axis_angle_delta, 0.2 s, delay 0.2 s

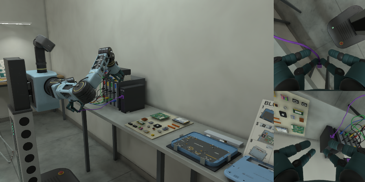R 434 -336 1056, 50 19 -85, -34 94 0, 36, tips 19 -26 111, 19 26 111, -19 18 131, -19 -19 131. L 254 -59 809, 12 -18 -98, -82 53 -20, 37, tips 19 27 111, 19 -26 111, -19 -8 129, -19 9 129. Base. Camera -317 -1495 1324, 60 77 -24, 79 -62 -1

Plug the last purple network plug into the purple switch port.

right position: 0.0 0.0 0.0; gripper: 3.6; thumb: 0.0 0.0 0.0; index: 0.0 0.0 0.0; middle: 0.0 0.0 -0.1; ring: 0.0 0.0 0.0
left position: 0.6 -1.2 13.4; rotation: 0.42 -0.21 -0.88 26.1; gripper: 3.7; thumb: 0.0 0.0 0.0; index: 0.0 -0.1 0.1; middle: 0.0 1.8 -1.1; ring: 0.0 -1.8 -1.0
